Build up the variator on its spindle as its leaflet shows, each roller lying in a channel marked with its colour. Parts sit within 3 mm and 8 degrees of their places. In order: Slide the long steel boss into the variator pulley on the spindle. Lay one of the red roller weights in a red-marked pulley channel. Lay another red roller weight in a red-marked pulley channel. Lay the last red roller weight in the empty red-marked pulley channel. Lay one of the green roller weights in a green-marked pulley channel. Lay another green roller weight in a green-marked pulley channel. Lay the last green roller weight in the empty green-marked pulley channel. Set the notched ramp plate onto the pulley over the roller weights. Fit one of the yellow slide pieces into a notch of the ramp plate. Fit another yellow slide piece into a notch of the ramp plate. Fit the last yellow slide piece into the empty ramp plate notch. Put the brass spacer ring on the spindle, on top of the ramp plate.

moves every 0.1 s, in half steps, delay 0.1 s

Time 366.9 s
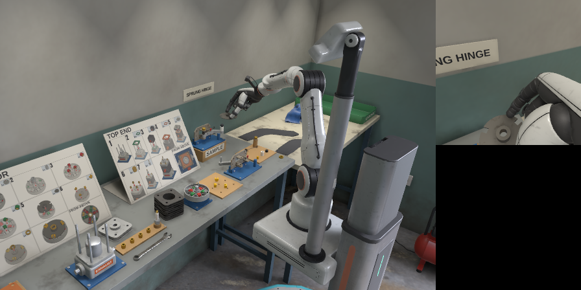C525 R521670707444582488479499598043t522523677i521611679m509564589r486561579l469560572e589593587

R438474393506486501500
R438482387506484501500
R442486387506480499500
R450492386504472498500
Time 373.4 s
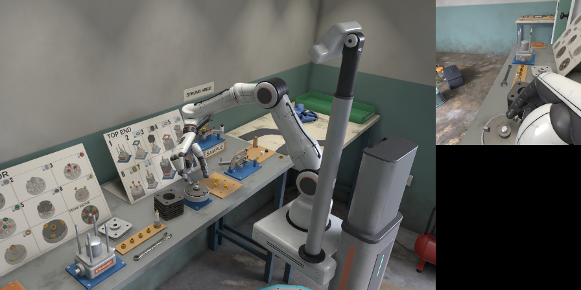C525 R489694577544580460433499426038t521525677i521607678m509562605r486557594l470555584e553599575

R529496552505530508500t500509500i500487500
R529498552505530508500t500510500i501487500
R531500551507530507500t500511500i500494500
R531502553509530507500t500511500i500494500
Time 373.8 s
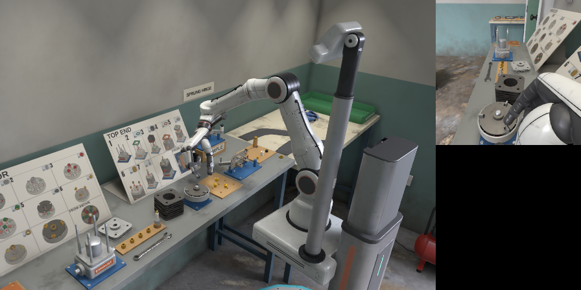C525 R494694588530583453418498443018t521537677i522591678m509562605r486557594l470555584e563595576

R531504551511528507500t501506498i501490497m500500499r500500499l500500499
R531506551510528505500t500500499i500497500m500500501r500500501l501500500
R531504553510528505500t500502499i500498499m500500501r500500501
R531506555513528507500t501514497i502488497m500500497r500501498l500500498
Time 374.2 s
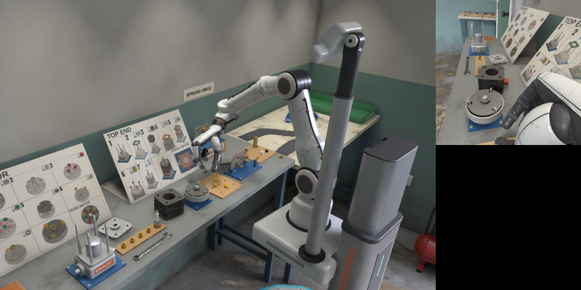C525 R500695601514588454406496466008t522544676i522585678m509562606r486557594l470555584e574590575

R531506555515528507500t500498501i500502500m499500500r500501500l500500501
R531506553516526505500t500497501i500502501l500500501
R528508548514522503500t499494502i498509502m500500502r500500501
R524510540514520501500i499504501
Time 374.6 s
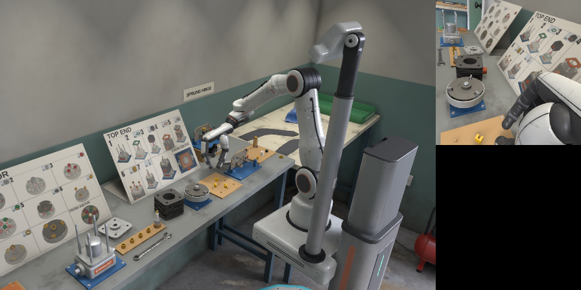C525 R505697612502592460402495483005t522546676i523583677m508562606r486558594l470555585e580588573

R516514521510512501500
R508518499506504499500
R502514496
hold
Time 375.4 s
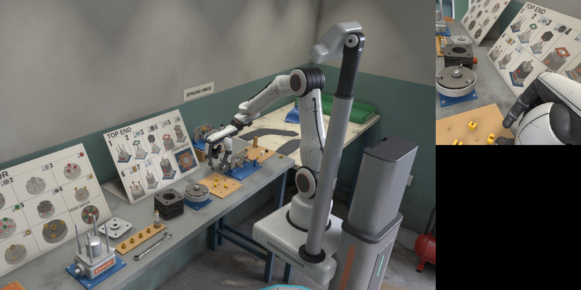C525 R508701616499594465401496490007t521546676i522586678m509562606r486558594l470555585e582586571

R504530474
R502534474500500502500
R502532482
R501526492
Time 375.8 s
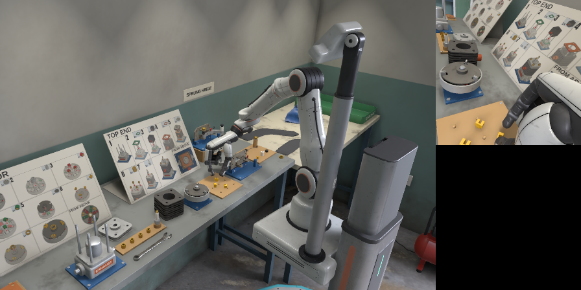C525 R508708612499594465401495490007t521546676i522586678m509562606r486558594l470555585e582587571

R502520496
R502510498
hold
hold
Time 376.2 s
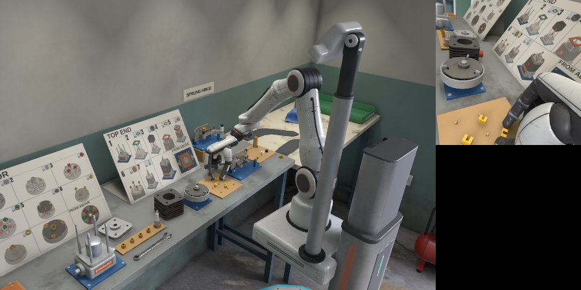C525 R508712611499594465401495490007t521546676i522586678m509562606r486558594l470555585e581587573

Rt500503500i500498500
Rt500505500i500496500
Rt500505500i500496500
Rt500501500i500498500
Rt500503499i500497499m500500499l500500499
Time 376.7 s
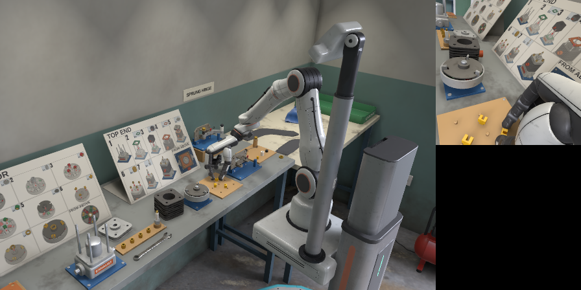C525 R508711611499594465401495490003t521549677i522584678m509562606r486558594l470555585e581587573

Rt500506498i501493498m500500496r500500496l500501497
R500496498t501510497i502491497m500499495l501501496
R497476494500502500500t501509497m500500495r500500496l501501496
R492456483500504498500t501510497i502491497m500500495r500500496l501501496
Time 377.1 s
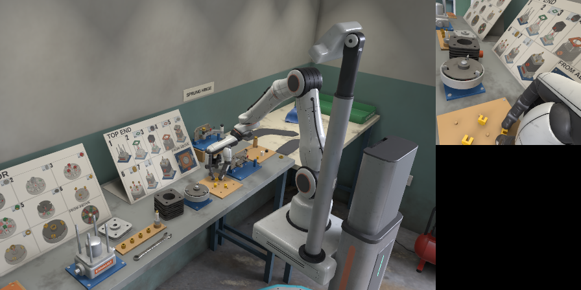C525 R508711611499594465401495491001t522550676i523582678m509562601r486558590l470556581e581587573

R476450456500510498500i501491497m500500496r500500496
R458454432500514498500t501509498m500500496r500501496l500501497
R453458420502516498500m500500496r500501496l500501497
R455460424502516500500m500500496r500501496l500501497
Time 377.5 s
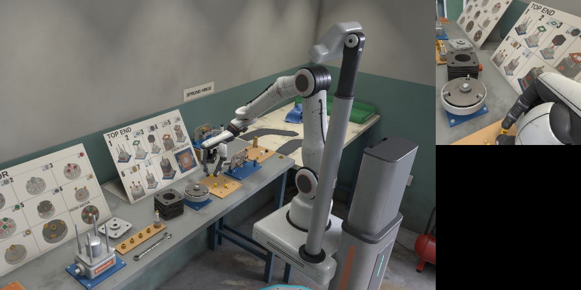C525 R501701600498594466400497499001t522550676i523582678m509562596r486558585l470558577e585583561

R460464431500514502500m500500496r499501496l500501497
R465470441498510504500m500500496l500501497
R471476450498508504500m500501497r499502498
R476482458498508504500
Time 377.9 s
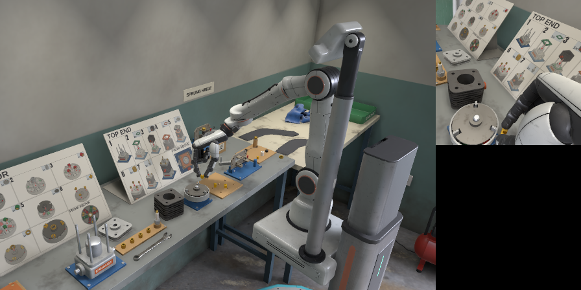C525 R492694586495594467400497508001t522550676i523582678m509562591r486559581l469559573e591581549

R486498473
R495512488
R500512498
hold
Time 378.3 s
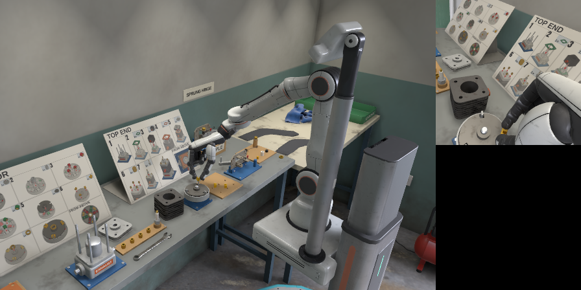C525 R489694581493594466401496511002t522550676i523582678m509563590r485560580l469559572e593581547

R502498502500502502500
hold
hold
R502502496512500501500
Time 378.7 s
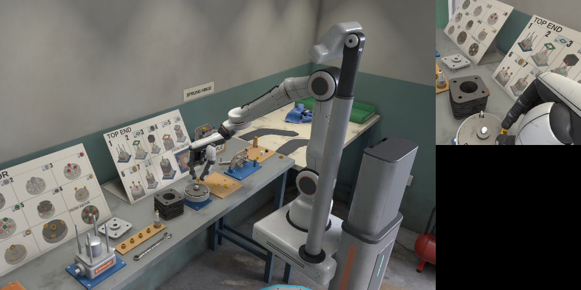C525 R489694581492594467401495511002t522550676i523582678m509563590r485560580l469559572e593581547

R501506494522502502500
R501506492520502502500
R502506496514500501500
R502506500
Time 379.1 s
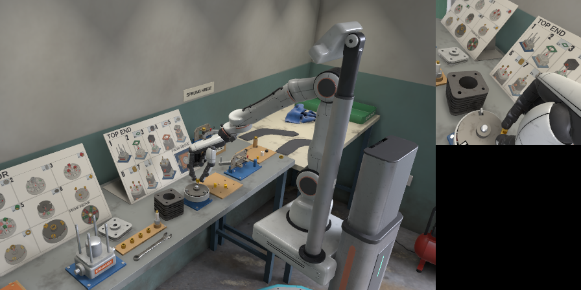C525 R489696580491597480401493511002t522550676i523582678m509563590r485560580l469559572e598580543

R502506500502500500500
R502506502
R500506504
R500506504498498500500
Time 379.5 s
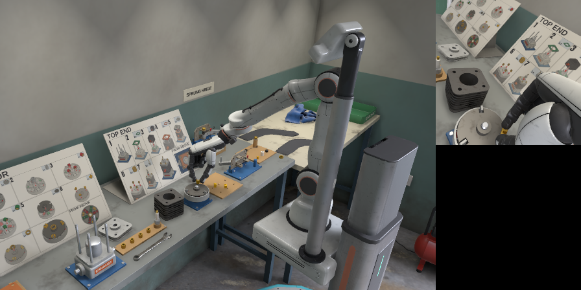C525 R489698581491598481401493511002t522550676i523582678m509563590r485560580l469559572e597580543

R502506504496498500500
R503508506484500501500
R503508508474500502500
R501506508482500502500
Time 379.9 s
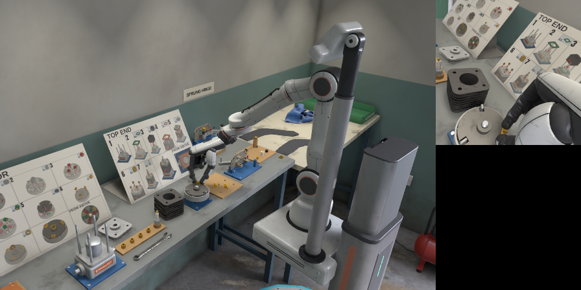C525 R489699581490596473401493511002t522550676i523582678m509563590r485560580l469559572e594581546

hold
hold
hold
hold
hold
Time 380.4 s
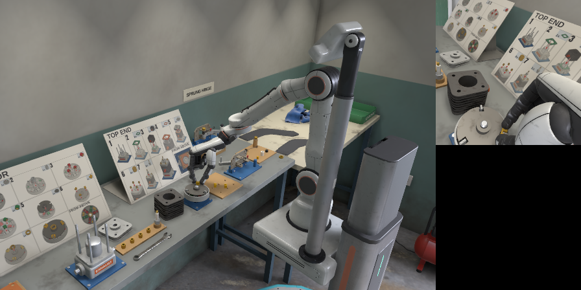C525 R489700582490594468401493511002t522550676i523582678m509563590r485560580l469559572e591581549

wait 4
Rt501505499i501496499
Rt500501500i500499500
Rt500499500i500501500
Rt500498500i500501500
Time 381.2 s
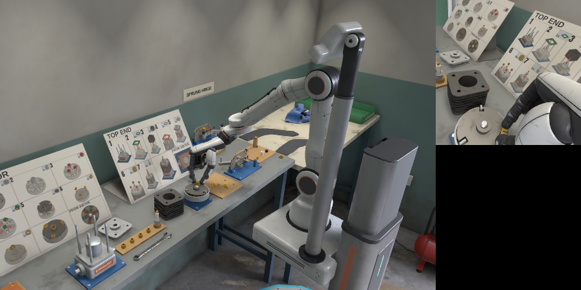C525 R489699582490594468401493511003t522550677i523584678m509563590r485560580l469559572e591581549

Rt500497500i500502500
Rt500497500i499503500
Rt500496500
hold
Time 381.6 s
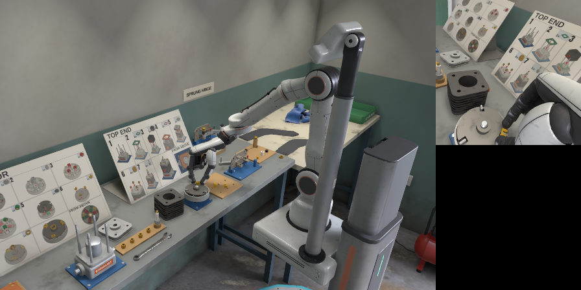C525 R489700582490594468401493511006t522547676i522586678m509563590r485560580l469559572e591581549

Rt500497500r501500500l499500500
hold
hold
hold
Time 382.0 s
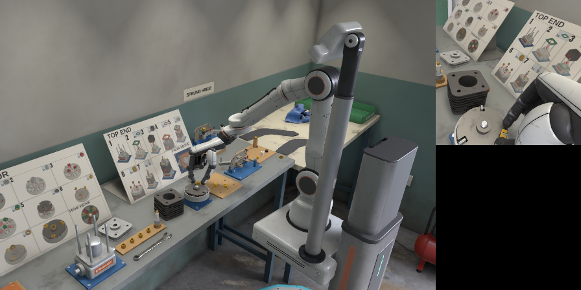C525 R489700582490594468401493511009t522545676i522587678m509563590r486560580l468559572e591581549

R504490502500496500500r499500500l501500500
R506474503504490502500
R509468505512478505500
R515482509519462508500m500500503r500499502l501499502
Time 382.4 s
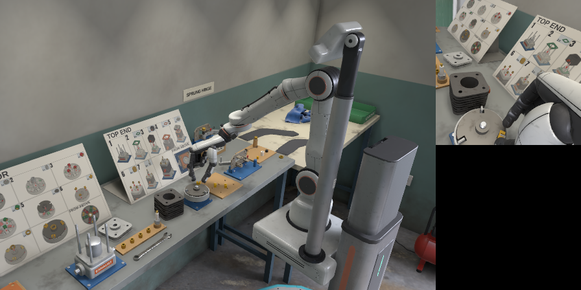C525 R489696582491595470400492506010t522544676i522587678m509563590r486560580l468559572e592581548

R517496513523452510500t500501501i500501500m500499510r500498509l502496505
R519502512523450510500m500500508r500499507l501497509
R521502512523448512500t500501500m500500504r500499504l500500505
R523502512523448514500m499500503r500500503l501500503
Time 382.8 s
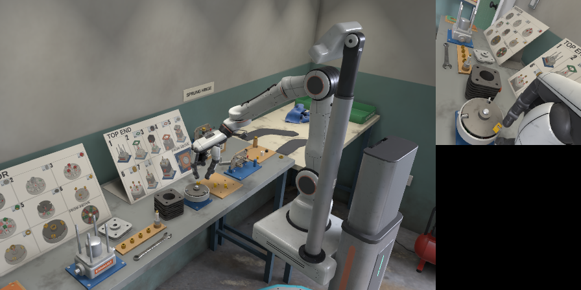C525 R493695585491598484406486469009t522545677i522588678m510563598r486558588l469556580e591581549

R523504514521448514500l501499504
R523504514519448514500m500500503r500500503
R523504514520450516500m500500503r500500503
R526504516518450518500m500500503
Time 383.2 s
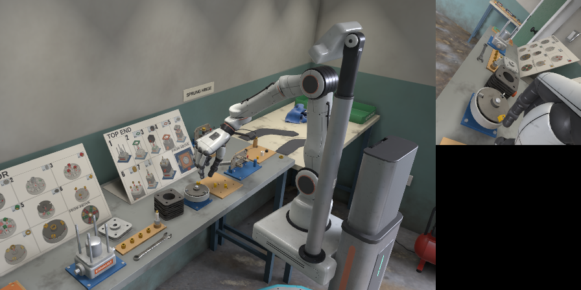C525 R498696589481598497431484429009t522545677i522588678m509562602r486558591l470555584e588582554

R526504516518448518500m500500503r500499502
R526506518516450519500m500500503
R526506518516450521500
R526506520514450523500
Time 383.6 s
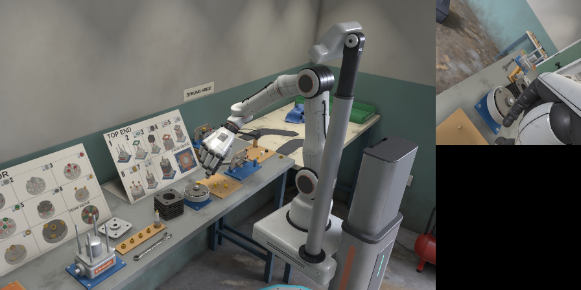C525 R502697593467595499461486409009t522545677i522588678m509562605r486557593l470555584e586582557

R526506520512450523500
R526508520510452525500
R522514516508458521500
R517522513505470516500
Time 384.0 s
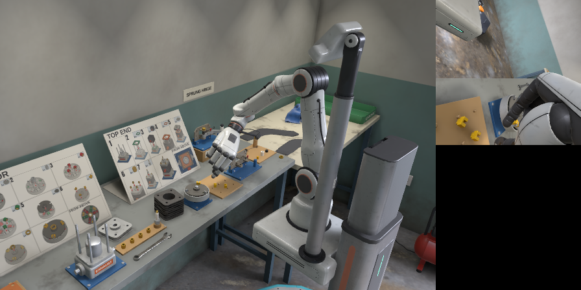C525 R507698597450586493499491400009t522545677i522588678m509562606r486557593l470555584e583584563

R511522507505482510500
hold
R502500500
hold
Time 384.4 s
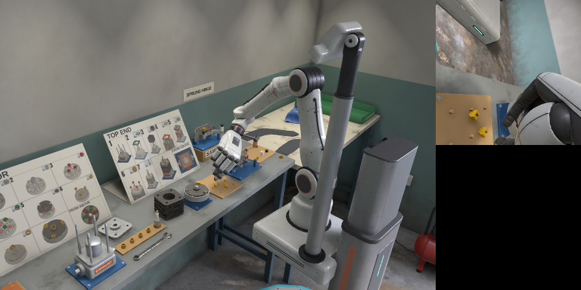C525 R508701598445583489512494401009t522545677i522588678m509562606r486557593l470555584e581586568

hold
R500518500500500498500t500502499i500497499m500500499
R498536500t500506498i501493498m500500497r500500498l501501498
R498540500t500501500i500498500m499500500r500500501l501500500
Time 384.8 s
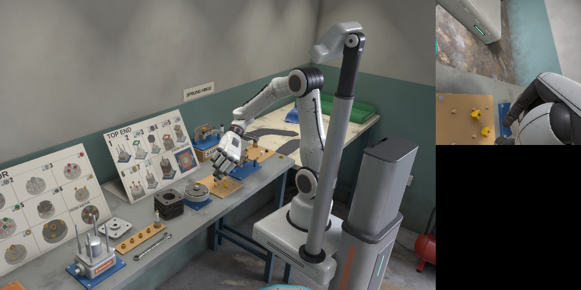C525 R508705598447584489511494401005t522548676i523585677m509562604r486557593l470555584e580587570

R502532500t500503499i500497499m500500499r500500499l500500499
R502522500500500500500t500506499i500495499m500500495r500500496l500500496
R502516500t499498501i499503501m500500501r500500501l500500501
R502508500t499495502
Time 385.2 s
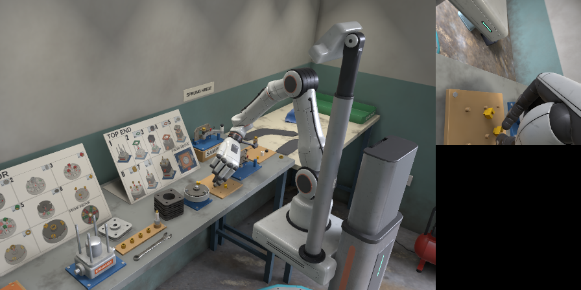C525 R508711598447584488512493401000t522552675i523581677m509562601r486557590l470556581e578588573

R502504500t500495502i499505501m500500503r500500503
Rm500500501
Ri500500499
Rt500506499i500497500
Rt500508499i500496500
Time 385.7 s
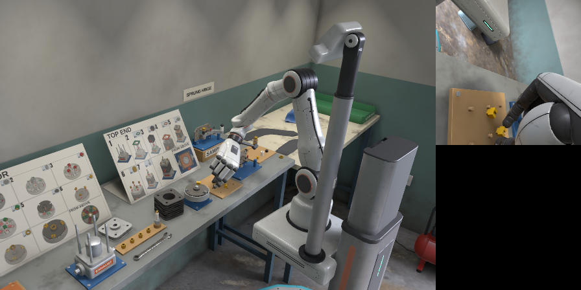C525 R508712598447584488511493401007t521546677i522586678m509562605r486557594l470555584e577589574

hold
Rt501500500i500498500
Rt501503498i501494498m500500499r500500499l500500499
Rt501507497i501491497m500499495r500500496l501500496
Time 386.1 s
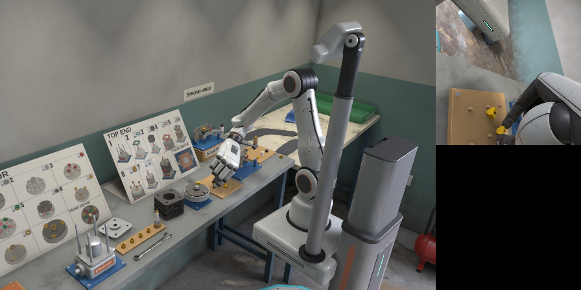C525 R508712598447584488511494401002t521550677i522585679m509562605r486557594l470555584e577589573

R502496498500498500500t501510497i502491497l501501496
R500478496502492500500m500500495r500500496l501501496
R497460492504484502500m500500495r500500496l501501496
R495462486509468505500r500500496
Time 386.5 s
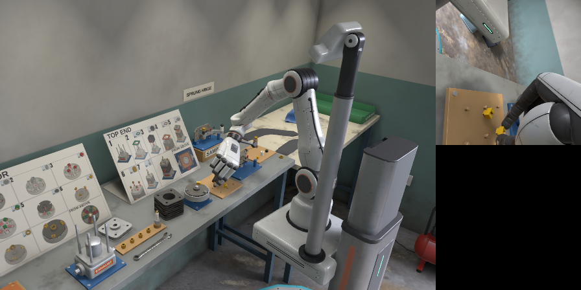C525 R507708598447584487516495401000t521551676i523583678m509562600r486557589l470556580e578588573

R494476480513454507500m500500496r500501496l500501497
R490482479513446507500m500500496r500501496l500501497
R490484477513444507500
R490486477510446505500m500500496r499501497l500501497
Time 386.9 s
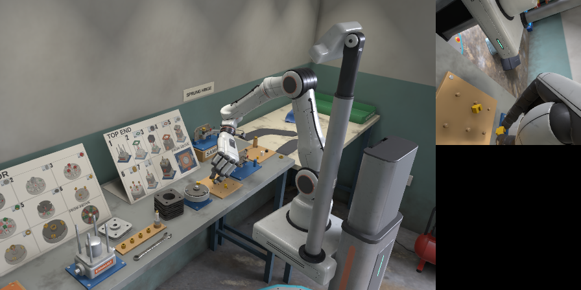C525 R506703593449583476549505413000t521551676i523583678m509562594r486558583l470558575e576588570

R490486477510446505500
R488486477510444503500m500501497r499502498l500501498
R488486477508444503500
R488486477508444501500m500502498r500502498l500501499
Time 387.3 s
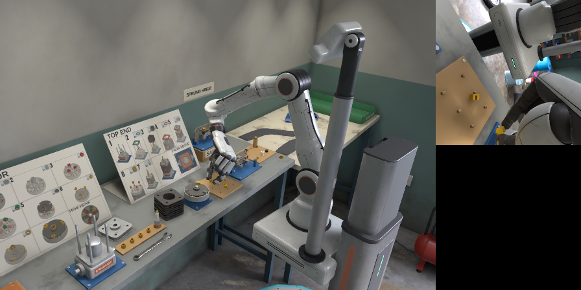C525 R504700587459583463580513442001t521551676i523583678m509563590r486559581l469559573e570589568

R488486477508444501500
R486486475506444499500
R486486475506444499500
R486488475506444497500
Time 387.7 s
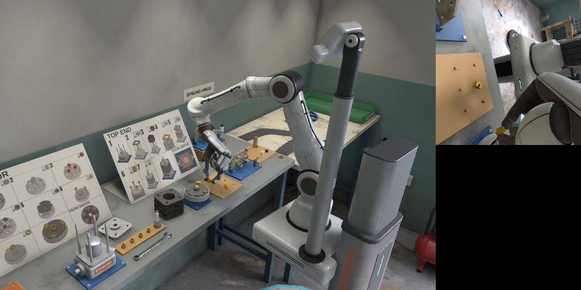C525 R501697582477585453597516482002t521551676i523583678m509564589r486560579l469560572e564590565

R486488475506444495500
R486488473503444494500
R485488471503444494500
R485488471503444492500
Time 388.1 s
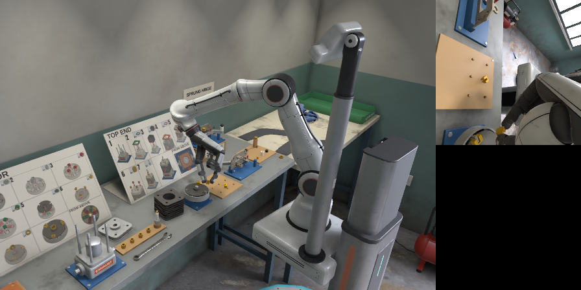C525 R499695576502587451596512525002t521551676i523583678m509564589r486560579l469560572e557592560

R487488471505446490500
R485492469505446488500
R485492469505446486500
R487494471505450486500
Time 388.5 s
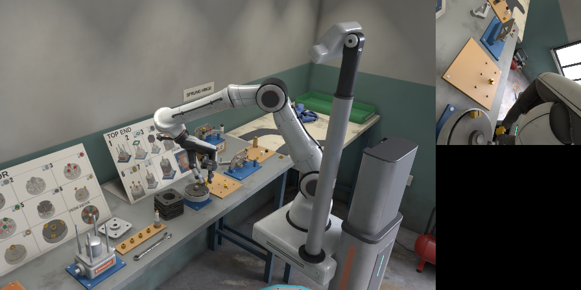C525 R497693570530587460578503563002t521551676i523583678m509564589r486560579l469560572e551595554

R490498473503456486500
R494508480503470488500
R497516490501484494500
R500512496t502509498r499501500
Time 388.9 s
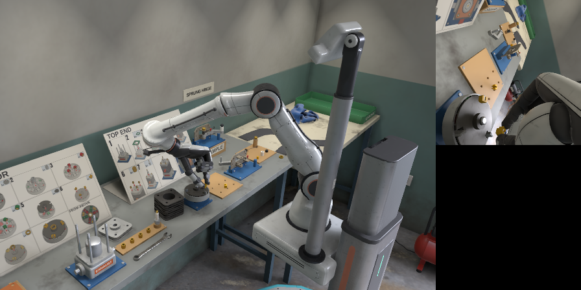C525 R495693566549583473556493582002t521551676i523583678m509564589r486560579l469560572e545598547

R502504498500498502500
hold
hold
R500502498505498491500
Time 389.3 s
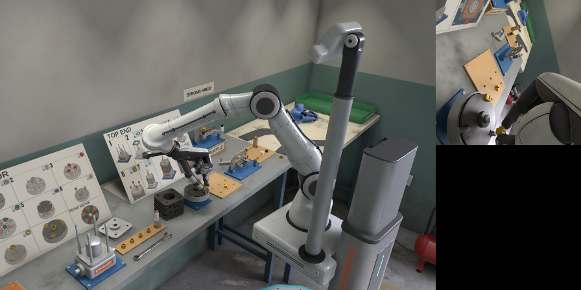C525 R495695566549583474555494584002t522551676i523583678m509564589r485561580l469560572e544598546

R498504496510496481500
R496506498506496481500
R500506502499498488500
R502508504493500491500
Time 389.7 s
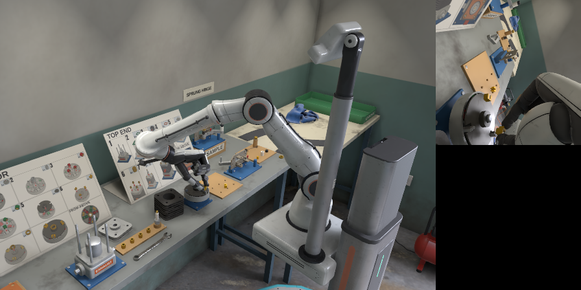C525 R495696566559578479551484585002t522551676i523583678m509564589r485561580l469560572e538604545

R500508502493500493500
R502508500495500494500
R504506498
R506506497
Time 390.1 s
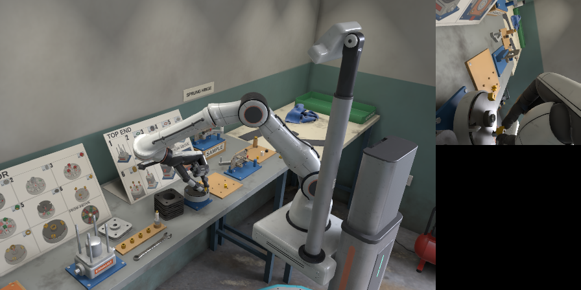C525 R495697566562574476550485585002t521551676i523584678m509564589r485561580l469560572e535606546

R506506497
R504508498500500502500
R504506498503500506500
R508502497509500515500
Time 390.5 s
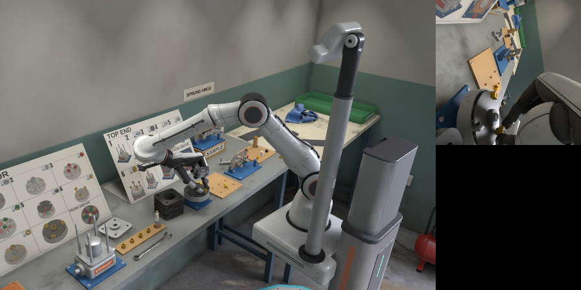C525 R495699566562575476550485585002t522551676i523584678m509564589r485561580l469560572e535606546

R510500495516500521500
R506500497511500515500
R504500500
R502500500500500502500
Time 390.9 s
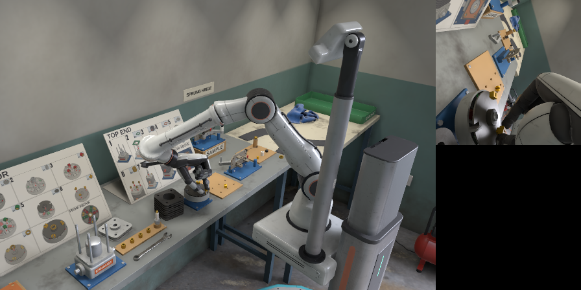C525 R496699565553583482552484584002t521551676i523584678m509564589r485561580l469560572e540602544

hold
hold
R498498504491496487500
R495496507482492476500
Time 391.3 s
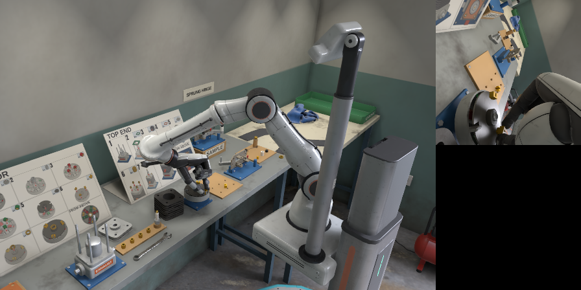C525 R496699565554582482552484584002t522551676i523584678m509564589r485561580l469560572e541601544

R493496507482494476500
R498494504489498485500
R502498502493500493500
R506502497
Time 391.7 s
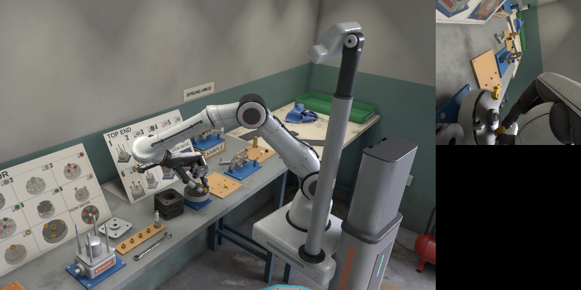C525 R495698566566571476547487587002t522551676i523584678m509564589r485561580l469560572e534607546

R506506497500500500500
R506504497502500504500
R506502497509500513500
R508502495514500523500
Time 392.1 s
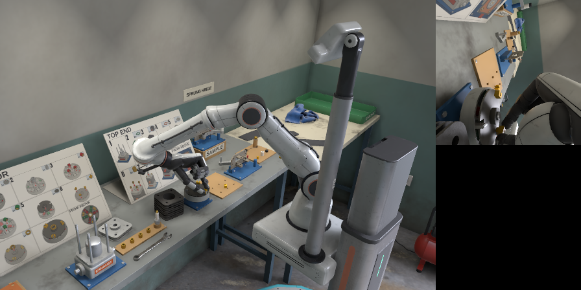C525 R495699566565573476547486587002t522551676i523584678m509564589r485561580l469560572e534608546

R506500497512500517500
R504500500
hold
hold
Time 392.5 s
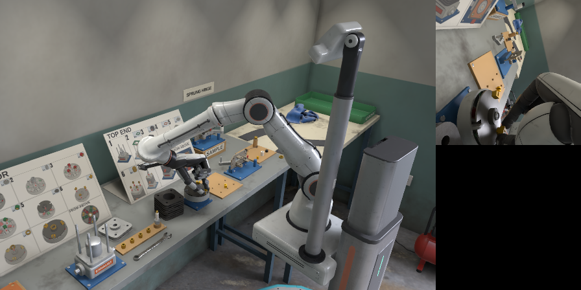C525 R496700565557580481549485586002t521551676i523584678m509564589r485561580l469560572e539603544

R502498500500492500500
R500496498500486500500
R500494498499490494500
R498494502495500490500
